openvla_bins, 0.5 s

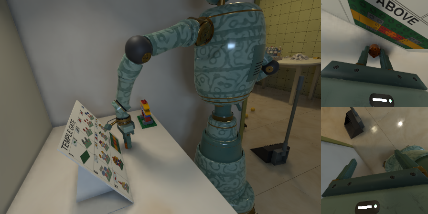R 606 -6 1276, 52 80 30, -8 40 -91, 110. L -166 187 818, 7 93 36, -53 -27 80, 31. Base. Camera 1240, -8 -93 -37

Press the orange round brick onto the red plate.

128 128 128 128 128 128 255 131 71 134 130 150 137 0 128 128 128
